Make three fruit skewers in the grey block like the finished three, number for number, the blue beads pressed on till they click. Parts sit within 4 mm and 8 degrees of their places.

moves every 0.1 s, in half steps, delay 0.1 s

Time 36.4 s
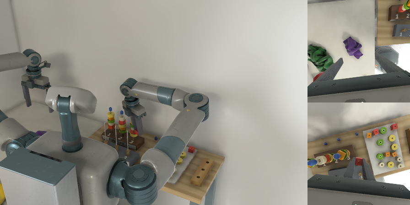C529 R478740609514598511565500424025e541673555 L361717624500600500591500459128e300647564

R393426505500478500500
R393426503500476502500
R393426503500476502500
R393430503500476502500
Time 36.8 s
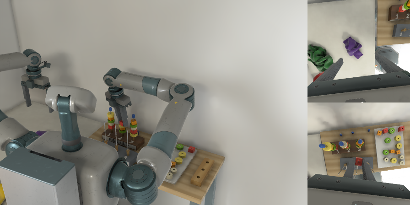C529 R457726610511599513576500435025e526665559 L361717624500600500591500459128e300647564

R397442504502478500500
R403460503502480500500
R431492502502486500500
R461516499
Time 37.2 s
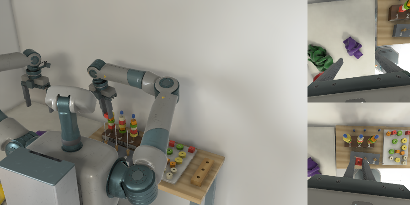C529 R443720611510598514582500443025e511660562 L360717623500600500591500459128e300647564

R487522498500496502500
hold
hold
hold
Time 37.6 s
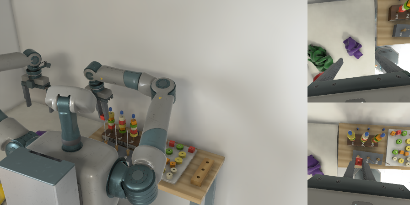C529 R441723611509599514583500445025e511662563 L361717624500600500591500459128e300647564

hold
R502514498
R502532498
R502556498
